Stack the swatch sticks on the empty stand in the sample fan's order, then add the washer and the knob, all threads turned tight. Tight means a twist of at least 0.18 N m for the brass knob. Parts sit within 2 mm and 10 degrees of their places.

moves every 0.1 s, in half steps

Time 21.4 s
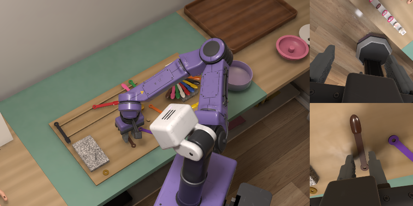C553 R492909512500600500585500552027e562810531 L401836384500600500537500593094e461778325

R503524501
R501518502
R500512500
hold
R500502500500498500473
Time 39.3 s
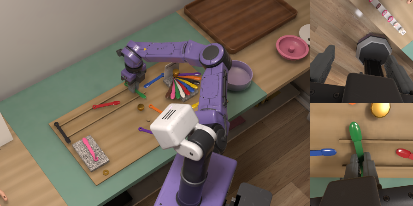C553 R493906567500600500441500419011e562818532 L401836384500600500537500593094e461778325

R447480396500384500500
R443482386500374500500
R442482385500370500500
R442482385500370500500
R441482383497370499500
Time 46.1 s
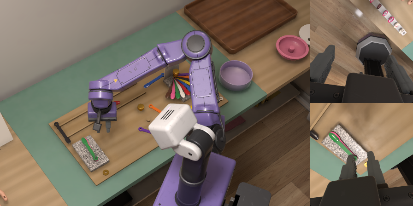C553 R472883504500600500600500498023e544796525 L401836383500600500536500593094e461778325

R591524547499602498500
R565518530499574498500
R544512521501550497500
R535508519502542499500
R536508521502538499500e552570512
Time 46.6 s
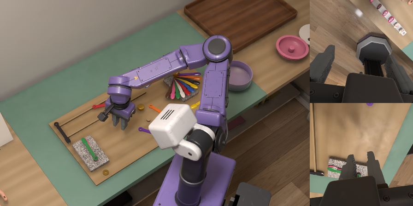C553 R485886510499600499586500449023e562805529 L400836383500600500536500593094e461778325

R536508521502538499500e558650521
R539512522501542497500e560724512
R549514525499554498500e559736483
R560518531499568498500
R574520536501578497500
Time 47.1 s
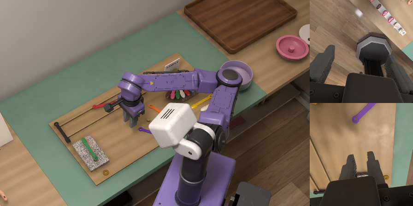C553 R494889516498600498561500421023e576845528 L400836383500600500536500593094e461778325

R588522546502594496500
R605524556502612496500
R619528566501628497500
R625530569501636497500
R627532568499638496500
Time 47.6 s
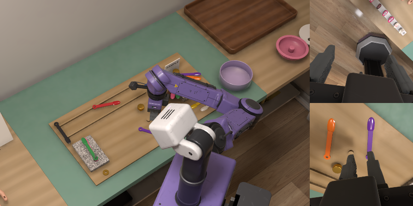C553 R514893527498600499488499401023e594863510 L401836383500600500536500593094e461778325

R626532566501636494500e571516412
R626532566499636496500e569490423
R625530569499636496500e564476434
R625530569501638497500e554474441
R625530569501636497500e541478447
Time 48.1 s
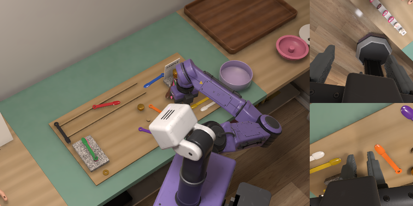C553 R543901543498600499405498469023e608864493 L401836383500600500536500593094e461778325

R626530566501636497500e531490450
R626530566501636497500e525482463
R622530564501632497500e526470475
R616526563501626497500e522462490
R594520552501602497500e515472494
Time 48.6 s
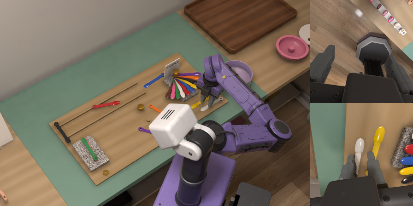C553 R569908556499600500422500562023e614859486 L401836383500600500536500593094e461778325

R569514537501574497500e507486500
R539508522502542499500e503494501
R520504511502520499500
hold
hold
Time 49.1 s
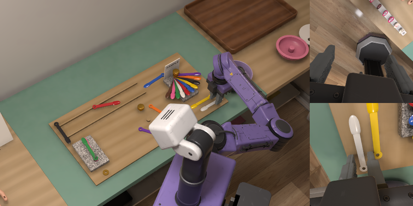C553 R576909560500600500441500581023e615857486 L401836383500600500536500593094e461778325

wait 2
R500510500500500500497
R500520500
R502520499
R500514500
R500506500
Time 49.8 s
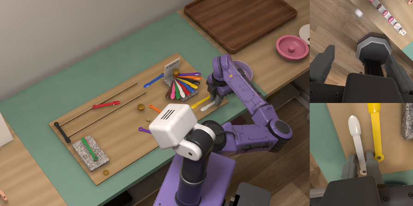C553 R576912560500600500441500581020e615858485 L401836383500600500536500593094e461778325

hold
hold
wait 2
R500500500499500498480
hold
hold
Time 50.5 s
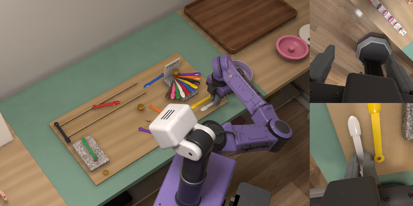C553 R576912560500600500441500580011e614858486 L401836383500600500536500593094e461778325

hold
R499492498501496502500
R494480495501492502500
R476474487500472500500
R452476473500446500500
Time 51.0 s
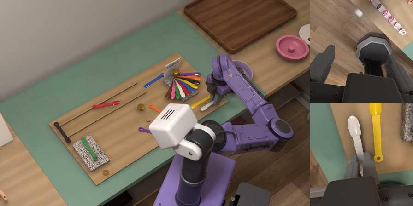C553 R575910559500600500436500577011e615857485 L401836383500600500536500593094e461778325

R423480459500414500500
R404484445500392500500
R390486440498378501500
R387486435498372501500
R384486434498368501500
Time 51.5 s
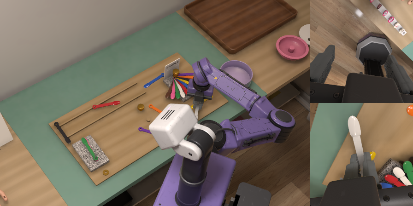C553 R555906548501600500400501509011e616849491 L401836383500600500536500593094e461778325

R384486434498368501500
R384486434498368501500
R384486434498368501500
R384486434498368501500
R382486435498368501500
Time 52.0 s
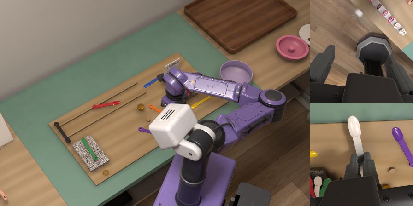C553 R532904535501600500431501428011e608841506 L401836383500600500536500593094e461778325

R382486435498368501500
R382486435499368503500
R384486434499370503500
R384484434499370503500
R382484435501368502500
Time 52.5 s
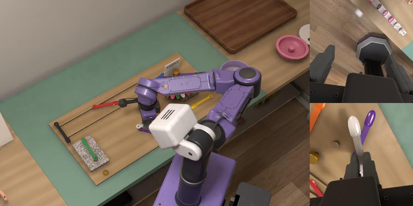C553 R507901521501600500523500403011e588835524 L401836383500600500536500593094e461778325

R382484435500368500500
R382486435500368500500
R382486435498368501500
R382484435498368501500
R381484437499370503500e360474505
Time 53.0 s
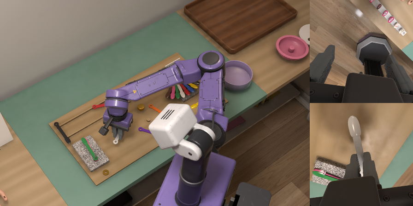C553 R480898505501600500597499476011e557828534 L401836383500600500536500593094e461778325

R387484439499376503500e369478493
R396486445499386503500
R419492456498410501500
R446502472498440501500
R471508486499468503500
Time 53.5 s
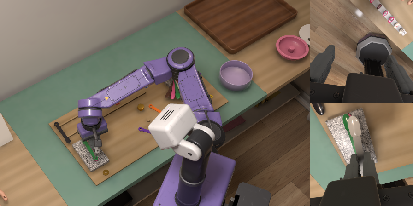C553 R460896494501600500586499551011e533824531 L400836383500600500536500593094e461778325

R487508495499486503500
hold
hold
hold
R500500500
R500504500
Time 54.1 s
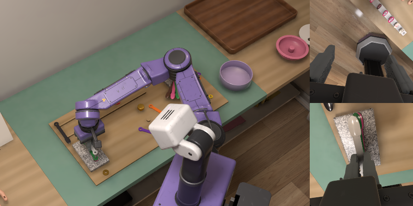C553 R458897494500600500583501556011e532824531 L401836383500600500536500593094e461778325

R500518500
R500532500
R500538500
R500536500
R500530500
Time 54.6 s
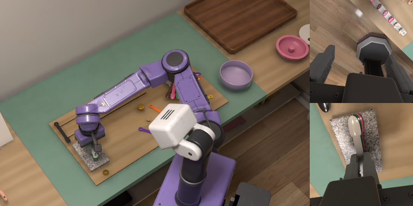C553 R458904494500600500583500556011e531826531 L401836383500600500536500593094e461778325

R500522500
R501512502
R501506502
hold
hold
hold
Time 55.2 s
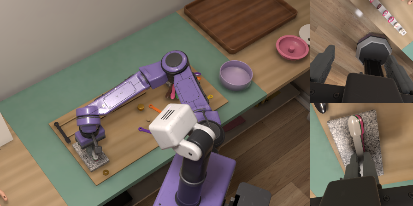C553 R458906494500600500583501556011e530827531 L401836383500600500536500593094e461778325

R500500500502500499512
hold
hold
hold
R500496500
R500488500
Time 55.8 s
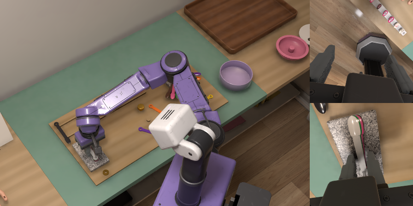C553 R458906494500600500583500556023e530827531 L401836383500600500536500593094e461778325

R501480502500502500500
R502474506500506500500
R502476523500524500500
R505486550503548501500
R507498580506576501500
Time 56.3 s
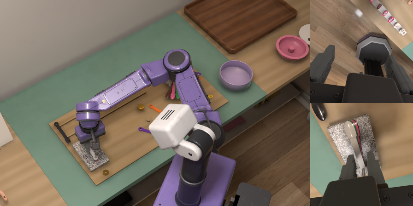C553 R458901497500600501589500545023e532826531 L401836383500600500536500593094e461778325

R511508607508600502500e538514510
R512512623509616503500e541520510
R515516631511624505500
R515514633513626508503
R513514632514624510500
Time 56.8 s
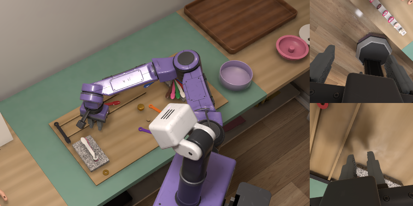C553 R461904520501600506596501472023e541829533 L401836383500600500536500593094e461778325

R513514627512620511500
R511512621512614511500
R510510602511596512500
R508508575508570509500
R505504543506542505500
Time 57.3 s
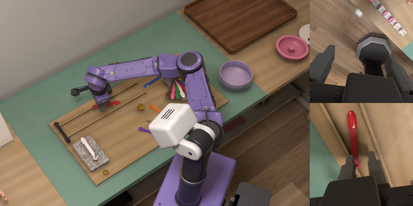C553 R463907548502599514538512408026e543830534 L401836383500600500536500593094e461778325

R501500519
R499500506
hold
R500500500
hold
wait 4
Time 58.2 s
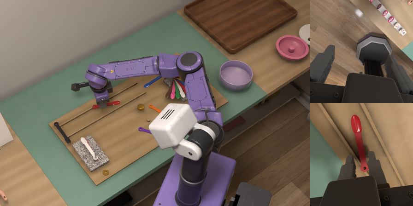C553 R464907550502599515531514406026e543830533 L401836383500600500536500593094e461778325

R502504499499498513500
R502508499499496523500
R502516499497498524500
R498520501498498518500
R498518501
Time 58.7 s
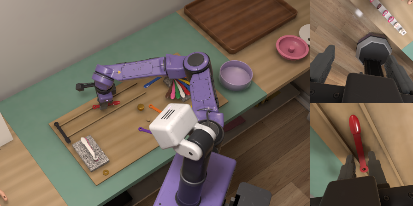C553 R464909550491599514530516406026e549832534 L401836383500600500536500593094e461778325

R498514501
hold
hold
hold
R500500500500500500474
